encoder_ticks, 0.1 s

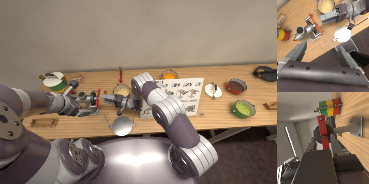R joints -29 71 16 90 -44 -87 91, 441 197 173, 29 96 -1, 0 -2 -100, 44. L joints 33 -13 8 148 45 28 64, 302 259 341, 42 -12 -90, -65 -73 -20, 94. Torso joints 896. Base. Head -3 56. Camera 14 -1 860, 56 -3 -83, -5 -100 0
1723,2851,2234,3077,1543,1054,3087,44,2423,1896,2135,3730,2561,2363,2780,94,896,0,0,2048,2015,2681

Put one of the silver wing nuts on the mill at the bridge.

1750,2745,2262,3186,1539,1088,2986,44,2425,1895,2135,3730,2561,2363,2777,94,896,0,0,2048,2015,2681
